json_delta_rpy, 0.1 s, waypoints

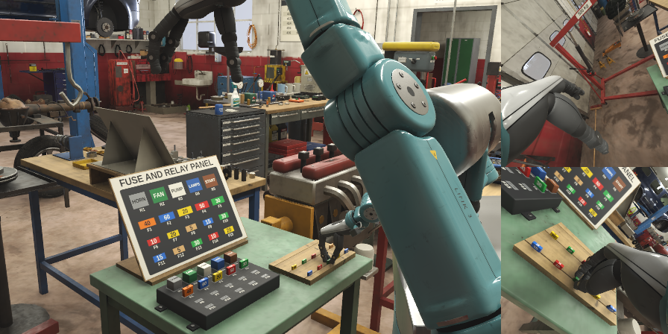R 253 -662 33, 6 -3 -100, 86 -50 7, 3, tips 15 36 125, 24 54 126, 6 54 126. L 454 -19 608, 10 0 -100, -100 0 -10, 96, tips 15 12 123, 21 -106 124, 4 -106 125. Base. Camera 245 642 639, 19 -95 -25, -98 -20 2

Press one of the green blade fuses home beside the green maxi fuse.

{"right": {"position": {"x": 0.0, "y": -0.2, "z": 0.4}, "rotation": {"roll": 0.1, "pitch": 0.1, "yaw": 0.0}, "grip": 0.00, "thumb": {"thumb_x": 0.0, "thumb_y": 5.6, "thumb_z": -1.2}, "index": {"index_x": -0.3, "index_y": -2.8, "index_z": -0.4}, "middle": {"middle_x": 0.0, "middle_y": -2.0, "middle_z": -2.0}}, "left": {"position": {"x": 0.0, "y": -0.1, "z": -0.1}, "rotation": {"roll": -0.2, "pitch": 0.5, "yaw": 0.3}}, "base": {"forward": 0.3, "left": -0.2, "turn_left": 0.0}}
